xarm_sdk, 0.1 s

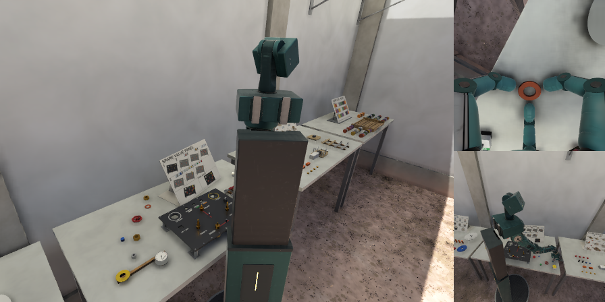R 585 -179 -1, 0 0 -100, -75 66 0, 46, tips 0 -31 136, 27 16 136, -27 15 136. Base. Camera -803 160 899, 91 -4 -42, -2 -100 4
arm.set_servo_cartesian([585.0, -178.6, -1.3, 179.9, 0.1, -131.7])
arm.set_gripper_position(265)
arm.move_thumb(0.0, -31.4, 136.4)
arm.move_index(27.3, 15.8, 136.2)
arm.move_middle(-26.8, 15.5, 135.9)
base.move(0.0, 0.0, 0.0)

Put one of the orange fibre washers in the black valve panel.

arm.set_servo_cartesian([584.9, -178.6, -2.2, 179.9, 0.1, -131.6])
arm.set_gripper_position(225)
arm.move_thumb(0.0, -27.4, 136.4)
arm.move_index(23.3, 13.8, 136.2)
arm.move_middle(-22.8, 13.5, 135.9)
